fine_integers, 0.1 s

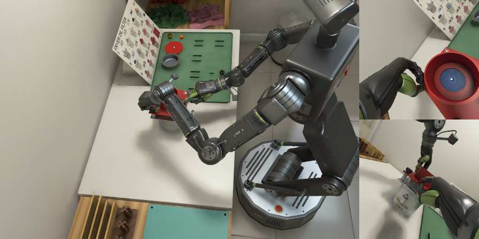R 443 210 875, 39 43 -82, 56 60 58, 0, tips 33 78 94, 29 110 121, 6 40 64, -10 38 58, -22 38 55. L 556 366 924, -1 0 -100, -100 -10 1, 23, tips 16 -30 123, 24 -68 125, 6 -70 125, -10 -40 62, -22 -40 56. Base. Camera -161 921 2087, 41 -40 -82, -79 -61 -9
44320,21035,87477,10235,26141,8396,0,3308,7791,9412,2910,10999,12132,553,4042,6430,-996,3753,5849,-2226,3788,5455,55567,36616,92435,23195,-21048,-63,2330,1556,-3034,12339,2416,-6751,12499,621,-6975,12537,-952,-4022,6161,-2158,-3965,5580,0,0,0

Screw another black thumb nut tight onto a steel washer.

44299,20957,87107,10252,26208,8208,0,3370,7775,9416,2837,10173,12415,552,3973,6449,-999,3755,5912,-2206,3793,5448,55631,36629,92378,27326,-15443,-42,602,1656,-4534,11939,2216,-5951,12300,621,-5975,12237,-952,-4022,6261,-2058,-3965,5680,-3,7,3
